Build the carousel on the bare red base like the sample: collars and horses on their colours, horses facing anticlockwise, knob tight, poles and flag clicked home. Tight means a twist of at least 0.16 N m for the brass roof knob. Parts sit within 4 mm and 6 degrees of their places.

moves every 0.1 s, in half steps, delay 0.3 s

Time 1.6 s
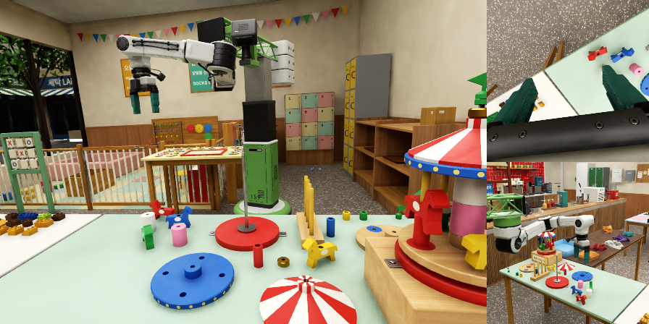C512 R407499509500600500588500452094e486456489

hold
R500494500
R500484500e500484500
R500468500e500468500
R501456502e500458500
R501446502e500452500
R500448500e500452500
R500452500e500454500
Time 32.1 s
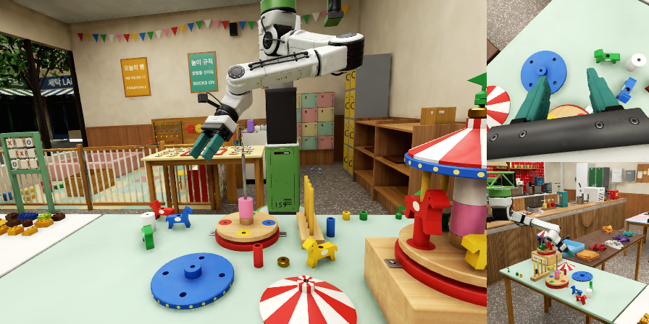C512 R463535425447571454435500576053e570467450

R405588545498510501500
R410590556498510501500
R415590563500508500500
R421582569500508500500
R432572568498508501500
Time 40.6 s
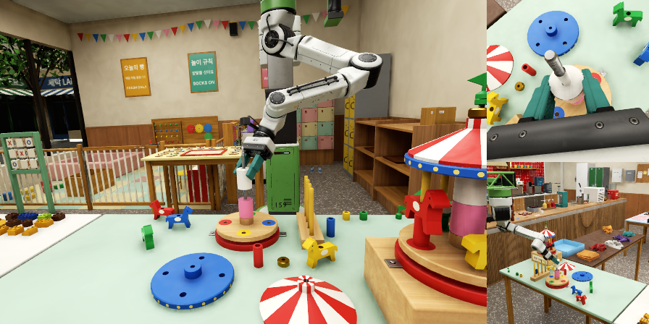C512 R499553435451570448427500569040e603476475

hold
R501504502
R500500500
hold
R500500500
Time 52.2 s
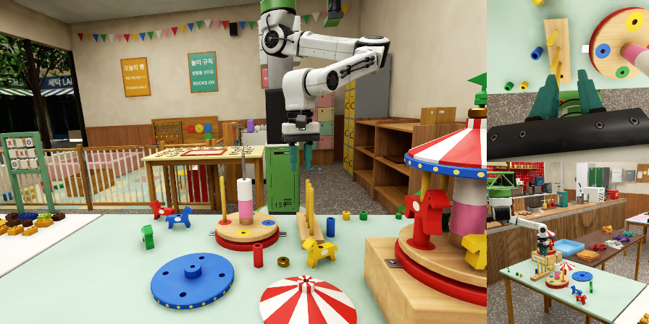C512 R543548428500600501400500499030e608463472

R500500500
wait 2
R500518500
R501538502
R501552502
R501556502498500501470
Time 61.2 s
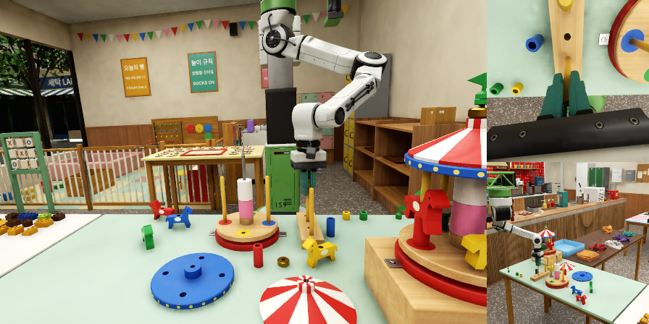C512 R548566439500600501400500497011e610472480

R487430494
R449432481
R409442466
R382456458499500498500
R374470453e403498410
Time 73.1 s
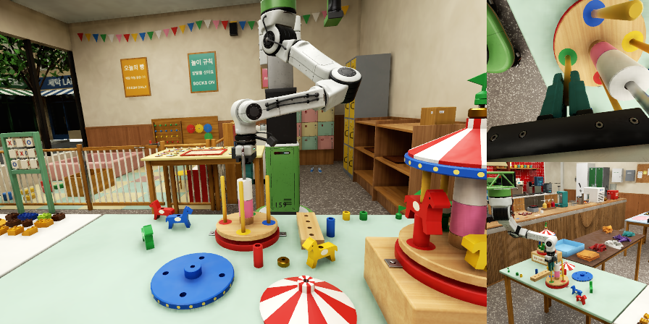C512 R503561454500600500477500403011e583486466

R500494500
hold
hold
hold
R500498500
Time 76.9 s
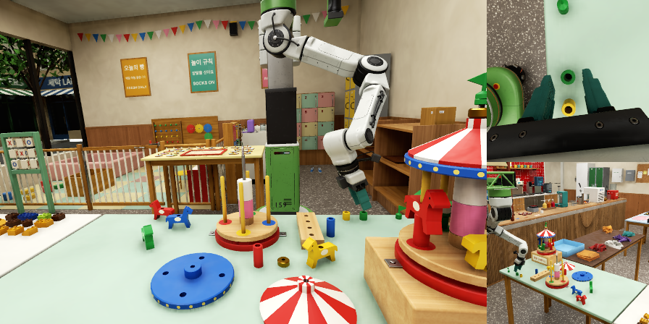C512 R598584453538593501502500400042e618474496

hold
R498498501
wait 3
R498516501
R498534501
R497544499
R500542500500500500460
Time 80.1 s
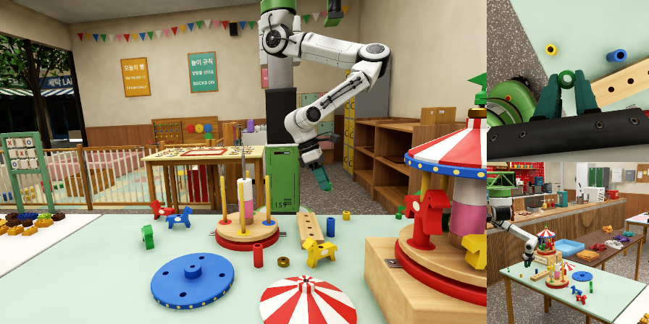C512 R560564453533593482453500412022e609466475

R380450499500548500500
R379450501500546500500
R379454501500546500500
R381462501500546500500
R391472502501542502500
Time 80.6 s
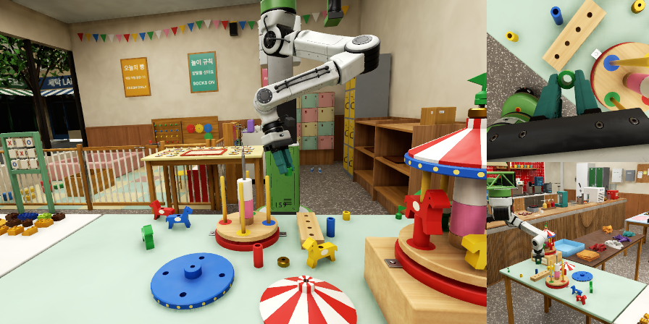C512 R529550453523593470420500440022e588463456

R427496502501530502500
R464516500500514500500
R488518500500504500500
hold
hold
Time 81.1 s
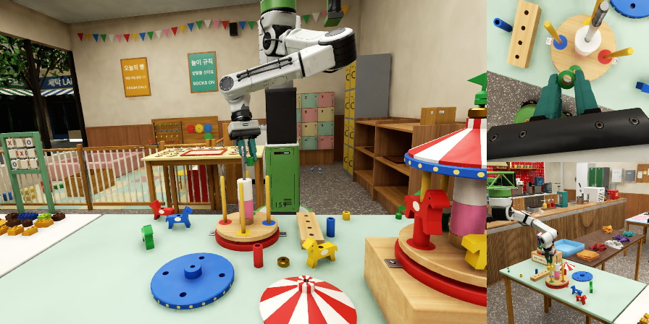C512 R503544454511593464404500471022e570462448

hold
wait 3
R503500501
hold
hold
hold
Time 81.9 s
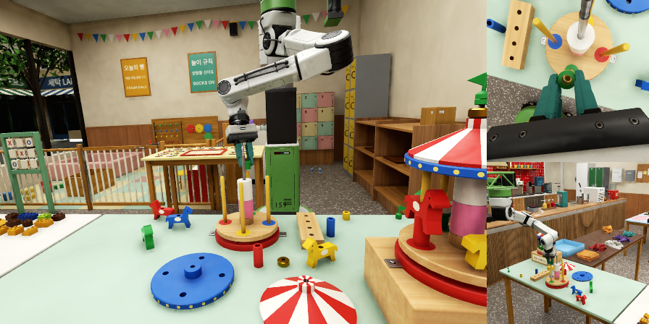C512 R502545454511593464404500471022e569463448

R498500501
R499504503
R499508503
R499512503
R498512501
R500512500
R500508500
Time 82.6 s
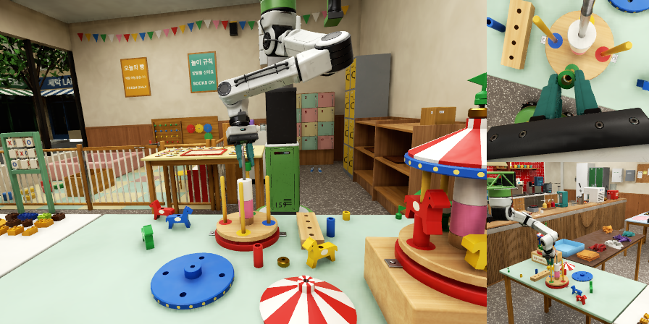C512 R503547454511593464404500471022e569464448

R500504500
hold
hold
R500526500
R500554500
R500578500
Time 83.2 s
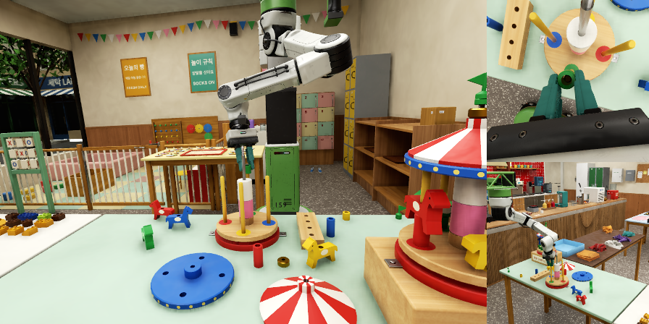C512 R502549454511593464404500471022e569465448

R498590501
R500598500
R501594502
R501578502
R500558500
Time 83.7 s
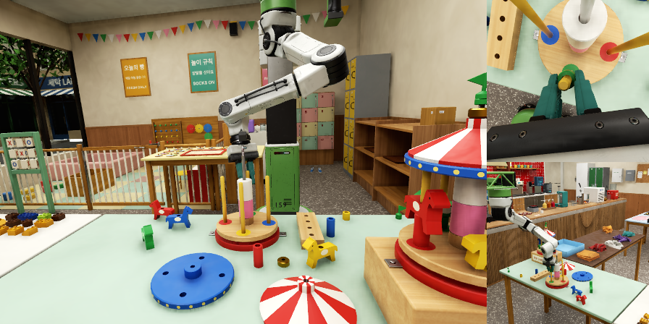C512 R502567454511593464404500471022e566476452

R500538500
R499524503500502500512
R500512500
hold
hold
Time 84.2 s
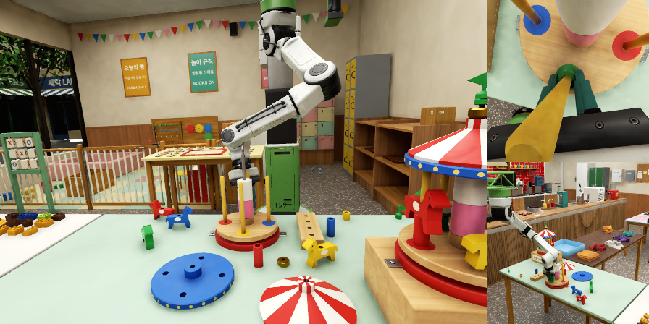C512 R502583455511593464404500471022e563484456

hold
hold
hold
hold
R498470501
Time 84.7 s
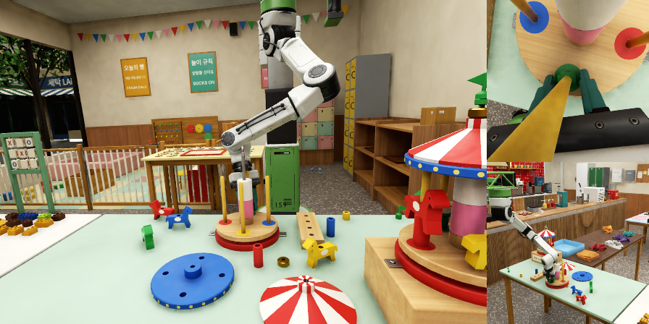C512 R502585454511593464404500472034e563484456

R498442501498500501500
R500420500
R501410502
R502404499
R502402499500498500500
R505396497500496500500
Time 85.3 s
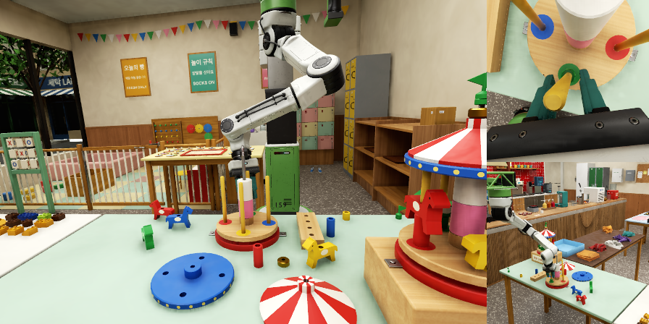C512 R502569455510593464404499472034e566476452

R517394494502492499500
R554416477502474499500
R591452460500454500508
R611504451500444500500
R611546451500442500500
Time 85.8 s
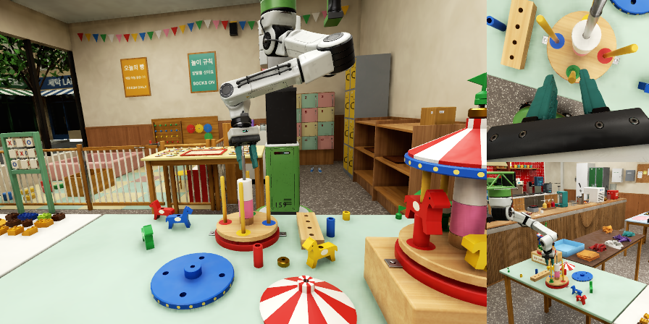C512 R507544452513593465407500464034e574462449

R608572453500444500500
R605582456500448500500
R601586458500450500500
R595588459500450500500
R592586461500452500500
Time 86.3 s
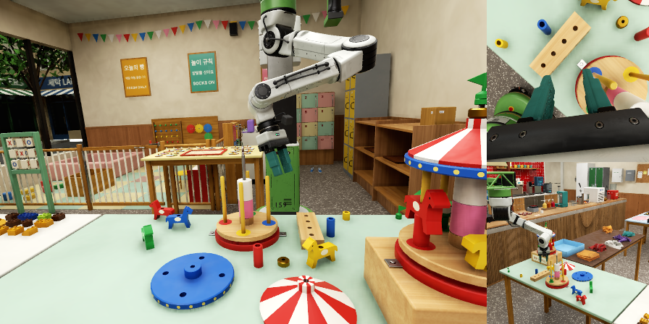C512 R536555439528593476436499423042e594466462

R584580464499456498500
R565556472499466498500
R545528480500478500500
R522508490500490500500
R508502497498496501500
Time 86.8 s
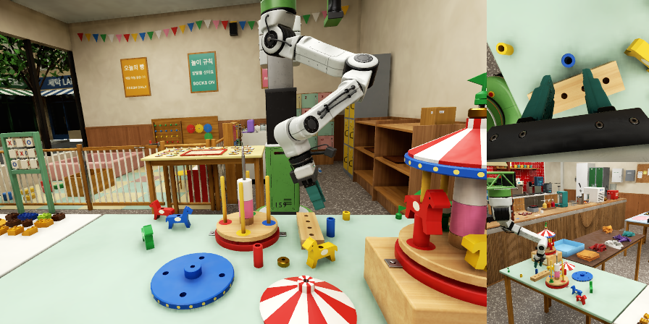C512 R558576430536593490472500404042e598477471

hold
R498498501500500500500
hold
hold
hold
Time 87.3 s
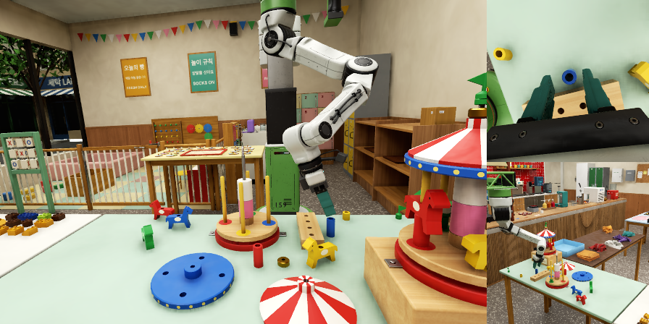C512 R561577428536593491477500403042e599478472

R500518500
R500534500
R497544499e482520498
R499540498500500500460e481518496
R499528498500500500460
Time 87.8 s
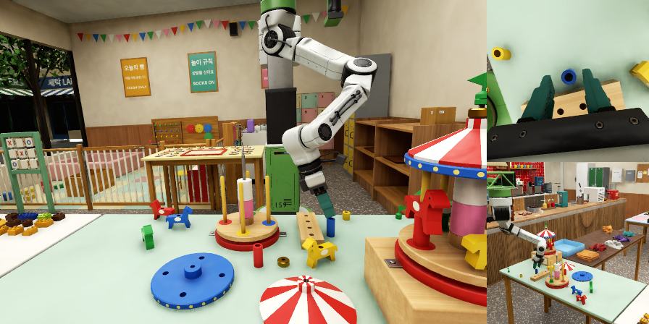C512 R561581428536593491477500403042e597480472

R500514500500500500460
hold
R500500500500500500465
hold
hold
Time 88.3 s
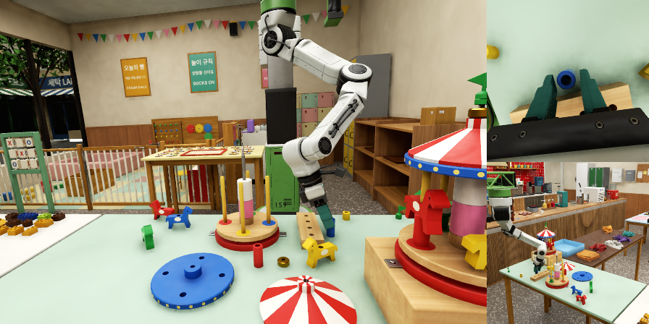C512 R561587428536593492477500403026e594483472

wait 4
R501474502
R497446502500504500500
R482422502498520501500
R462410504500540500500
R441400508499562498500
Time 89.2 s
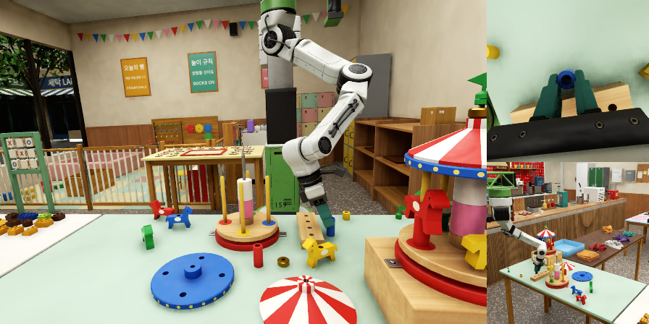C512 R561584428536593491477500403023e596480471

R426398510499578498500
R415400513502588499500
R412402512502590499500e489408457
R409406514500592500500e483404459
R406412516500594500500e490424473
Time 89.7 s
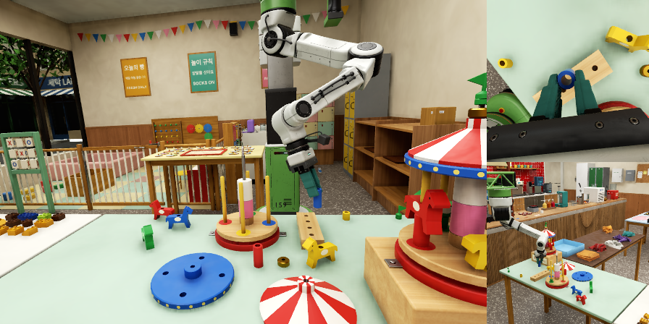C512 R547559430527593474432499426023e600461464

R405426519500594500500e501468494
R411446517500588500500e509502506
R441486512500560500500e508530512
R473520506500530500500e503532508
R491524501501512502500e499522506
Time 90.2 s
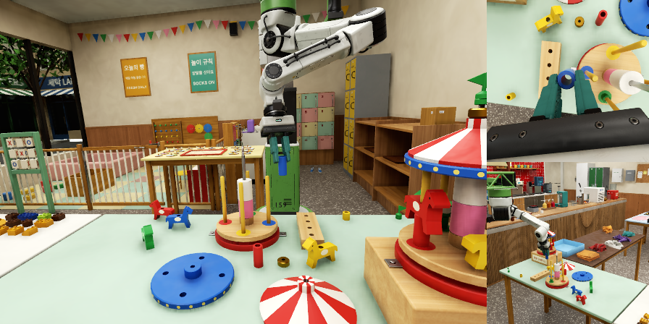C512 R523536435499593462400500502023e598447459

hold
R500500500
hold
hold
R502502499
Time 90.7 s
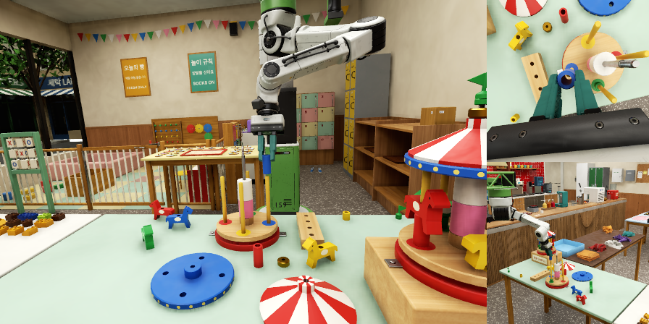C512 R517538436491593464403500524023e599451460

R501504497
R499508496
R499510498
R500512500
R500512500
R500510500
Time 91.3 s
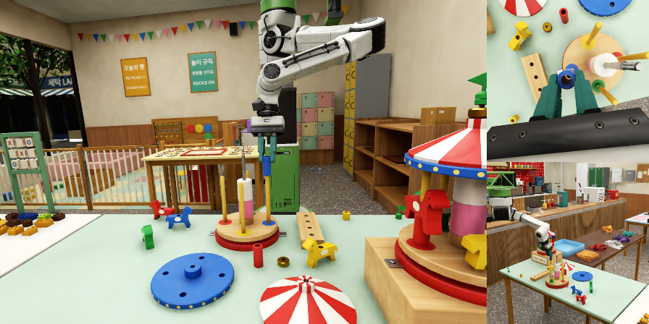C512 R517540435491593464403500524023e598452460

hold
hold
hold
R500526500
R500556500
R498580501
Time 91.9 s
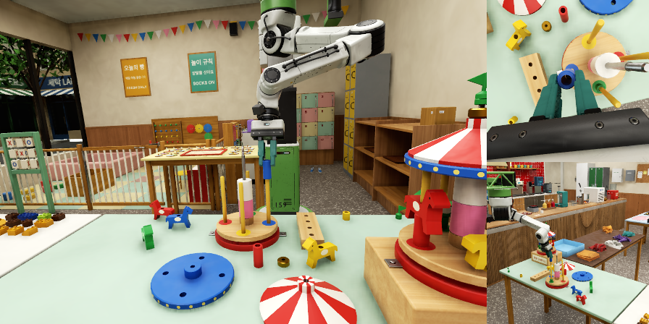C512 R517542435491593464403500524023e598453460

R498590501
R500596500
R501594502
R501576502
R500556500
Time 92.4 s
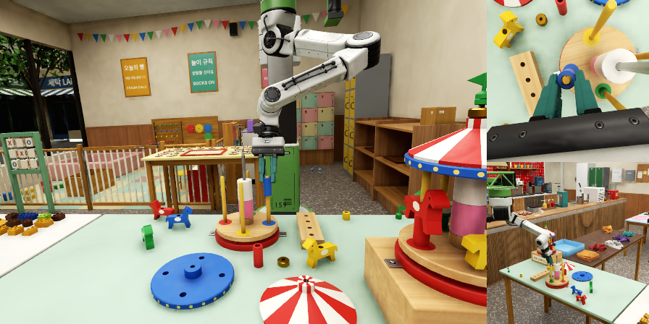C512 R517560435491593464403500524023e594466461

R500538500
R500526500500500500511
hold
hold
R500502500
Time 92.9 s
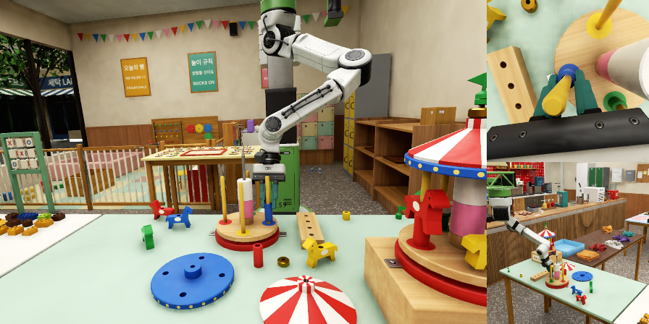C512 R517576435491593464403500524023e590475463

hold
hold
hold
hold
R500472500e511490502
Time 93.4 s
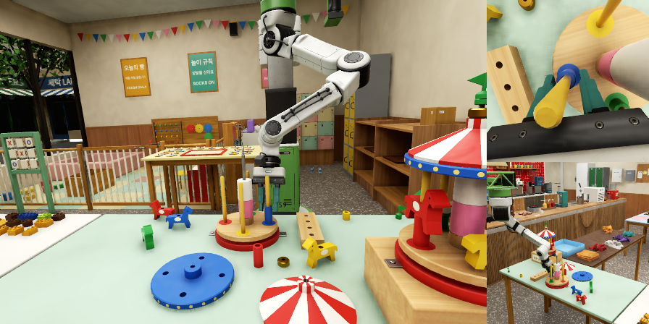C512 R517578435491593464403500524034e590475463

R500446500
R501424502
R499416503
R500410500
R498412497499500498508
R492428474499504498500
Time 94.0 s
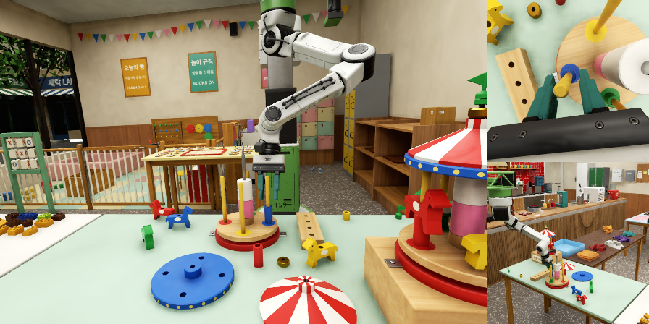C512 R517563435491593464403500524034e594467462

R485454448500510500500
R480502418501516502500
R475546399500518500500e455516475
R473572393500520500500e442534473
R474582398500520500500
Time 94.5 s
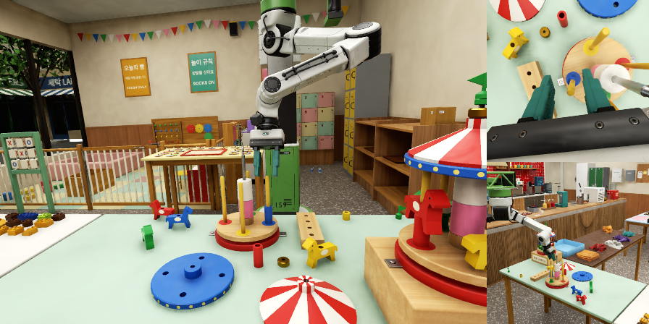C512 R514549425489593464405500530042e593455457

R478586407498518501500
R480584422498514501500
R487570447500510500500
R493550471500506500500
R498528489
